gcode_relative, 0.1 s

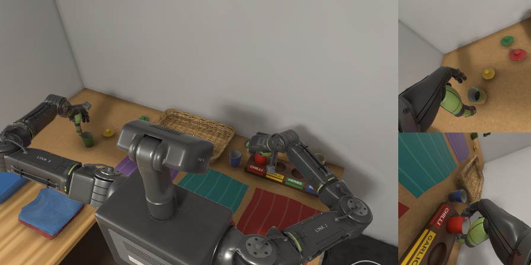R 563 -37 76, 48 1 -88, -2 100 0, 43, tips 16 16 124, 24 73 125, 7 74 125, -10 43 56, -22 42 51. L 333 683 112, 0 0 -100, -85 -52 0, 72, tips 15 -3 124, 24 -90 126, 6 -90 125, -10 -40 66, -21 -39 60. Base. Camera -290 -307 971, 63 41 -66, 51 -86 -5

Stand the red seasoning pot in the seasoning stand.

T1 G91 G1 X0.0 Y0.0 Z-2.3 A0.0 B0.0 C0.0 S28.1
T2 G91 G1 X0.0 Y0.0 Z0.0 A0.0 B0.0 C0.0 S71.7
